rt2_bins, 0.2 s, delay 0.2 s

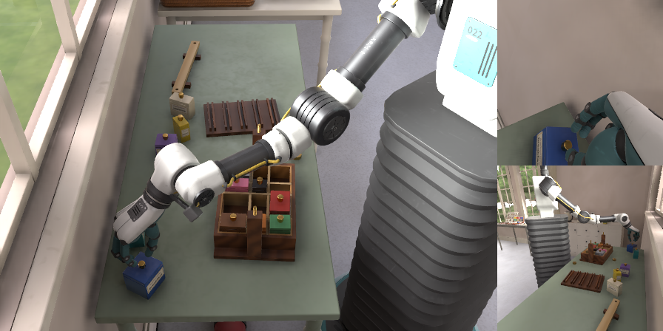R 672 -266 104, 5 0 -100, 99 -9 5, 21, tips 15 29 124, 23 65 125, 7 65 125, -10 40 66, -22 39 60. Base. Camera 899 412 1030, -43 -57 -70, -80 60 0

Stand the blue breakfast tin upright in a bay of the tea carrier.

0 128 128 128 128 128 128 197 128 128 128 128 128 128 128 128 128 128 128 128 128 128 128 128 128 128
